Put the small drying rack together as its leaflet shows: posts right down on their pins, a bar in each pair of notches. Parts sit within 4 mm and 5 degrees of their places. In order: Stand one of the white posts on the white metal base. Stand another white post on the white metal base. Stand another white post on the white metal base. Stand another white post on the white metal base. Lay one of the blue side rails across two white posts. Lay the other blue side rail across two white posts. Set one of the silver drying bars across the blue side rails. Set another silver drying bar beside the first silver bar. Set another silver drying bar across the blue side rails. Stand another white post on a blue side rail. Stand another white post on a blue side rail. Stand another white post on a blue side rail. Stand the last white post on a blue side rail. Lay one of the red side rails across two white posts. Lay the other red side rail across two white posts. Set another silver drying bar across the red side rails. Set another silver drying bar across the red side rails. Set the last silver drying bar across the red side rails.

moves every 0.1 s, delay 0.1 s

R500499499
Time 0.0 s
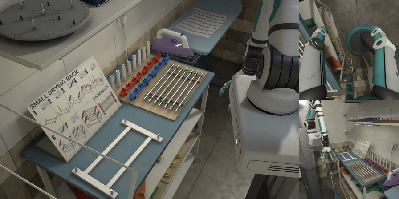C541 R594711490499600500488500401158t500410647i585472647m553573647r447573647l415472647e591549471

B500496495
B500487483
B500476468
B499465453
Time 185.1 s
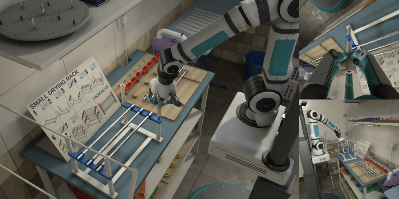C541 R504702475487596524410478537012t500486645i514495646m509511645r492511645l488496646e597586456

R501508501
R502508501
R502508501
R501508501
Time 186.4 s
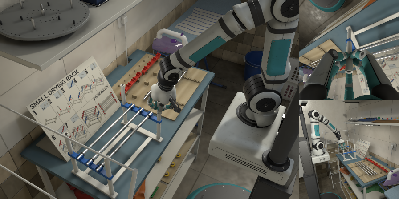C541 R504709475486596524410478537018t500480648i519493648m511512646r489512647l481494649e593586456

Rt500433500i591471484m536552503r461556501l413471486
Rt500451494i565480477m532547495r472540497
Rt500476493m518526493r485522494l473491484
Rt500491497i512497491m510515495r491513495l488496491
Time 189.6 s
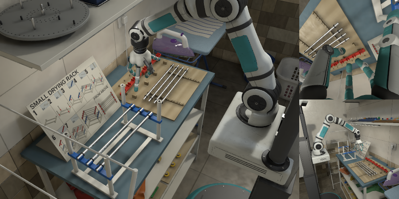C541 R482713540501599515411494546035t500473647i613463629m514520647r485520647l387463629e556601482

R484521533500500499500t500502500
R485520533500500498500t500507498m498497498r502497498
R485521532t500513495i499501501m494492495r506492495l501500501
R485522532499499499500t500500501i504499496m500501500r500501500l496499496
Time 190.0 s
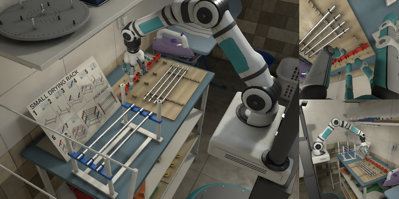C541 R475723554504599514411497546027t500478644i608465633m513517645r487517645l392465633e545613493

R487524530t500497503i502499498l497499498
R488525527499500499500t500494503l496499496
R491525521t500498501
R493523515500500500500
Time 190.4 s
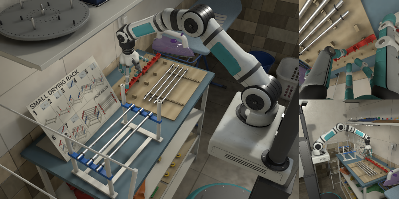C541 R469734566506599512411500546033t500475647i608465634m514520646r486520646l389464630e538627502

R496519508
R499514503
hold
R501500500
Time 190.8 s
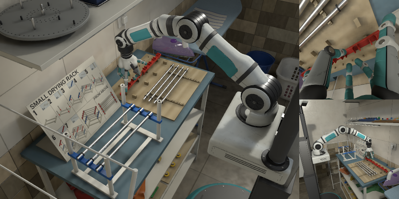C541 R468741568506599512411500545033t500475647i608465634m514520646r486520646l388464629e536633504

hold
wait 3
R502499499
hold
hold
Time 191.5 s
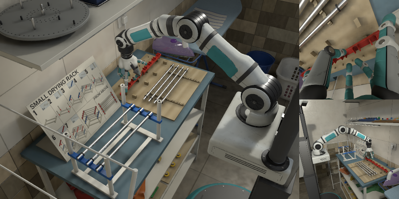C541 R468741568506599512411500545033t500475647i608465634m514520646r486520646l388464629e536632504

hold
R502506501
R503514502500500499500
R502518502
R501517501t500502500i505499495m500499500r500499500
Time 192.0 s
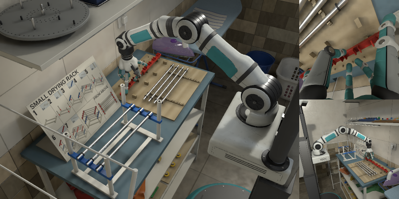C541 R468745569507599512411501545033t500475647i608465634m514520646r486520646l388464629e535636505

R501515500t500505500m498496500r502497500
R502512499t500505500
R501506499t500505500m497496500r503497500
R501501500t500505500m497496500r503497500
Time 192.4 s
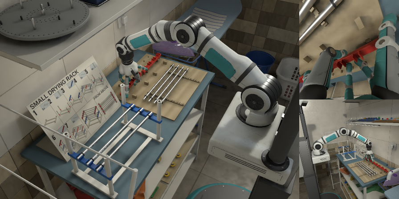C541 R468751569507599512411501545027t500479647i608465633m513517646r487518646l388464629e534639506

Rt500505500m497496500r503496500
Rm497496500
Rt500502499m499499499r500499500
Rt500512493i503499497m494491494r505492495l502501502
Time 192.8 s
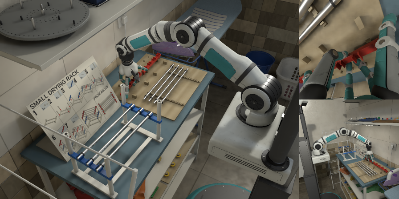C541 R468751569507599512411501545021t500482647i608465633m511515647r489516647l388464629e534639506

R501499500t500522486i501500500m489484488r511485489l505502504
R501493500t500528480i497501502m485479483r514480484l506502505
R501485499i495501504m487479484l506502505
R499478494500499500500i494502505m490479486r509480487l506502505
R495474487500497500500i494502505m491479486l506502505
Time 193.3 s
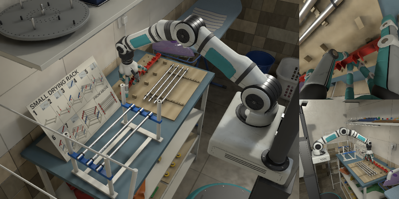C541 R468748568507599512411501545015t500485646i605466636m507514645r493514645l394466634e535635505

R491473477500494500500r508480487l506502504
R487473469499491500500m492479486l506502504
R485473465499490500500l507502504
R484473463498490500500m493478486r507480487l507502504
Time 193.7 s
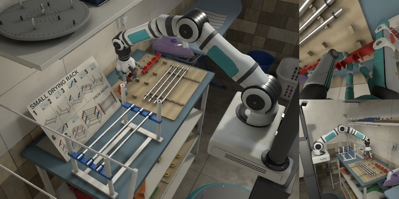C541 R463736558506599512407501536015t500485646i600468640m507514645r493514645l401468639e535627497

R483473460498490500500l507502504
R483473459499489500500r507479487l506502503
R484475457499488500500l505502503
R485476457498488500500m494478486r506479487
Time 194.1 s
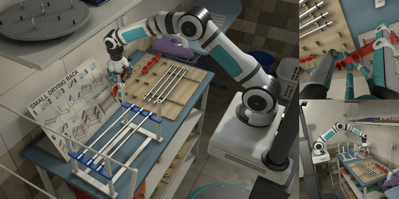C541 R455725540504599512402501520015t500485646i600468640m507514645r493514645l408470644e535620488

R486478456499488500500
R487480455499488500500
R488482454499487500500m495477487r505479487
R490484453499487500500
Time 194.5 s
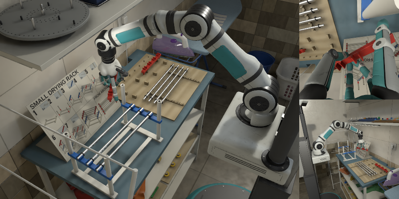C541 R448716520502599511400502501015t500484646i600468640m507514645r493514645l411471645e536614478

R491486451499487501500
R492487451499486501500
R493487451500486500500
R494488450500486500500m496477487r504479488
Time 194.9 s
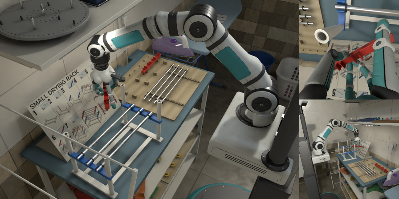C541 R444710498499599510402501480015t500484646i600468640m507514645r493514645l411471645e537610469

R494488449500486500500
R495488449500486500500
R496487450500486500500
R497485450499486501500m497477487r503479488
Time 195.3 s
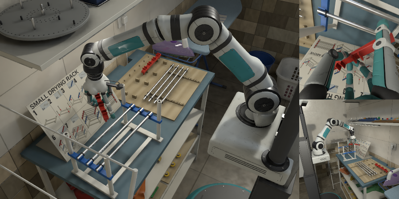C541 R440706475497599511409502460015t500484646i600468640m507513645r493514645l411471645e538608460

R498484450499486501500
R499484451500486500500
R499483451500486501500
R499483450500486501500t500527480m498477487r502479488
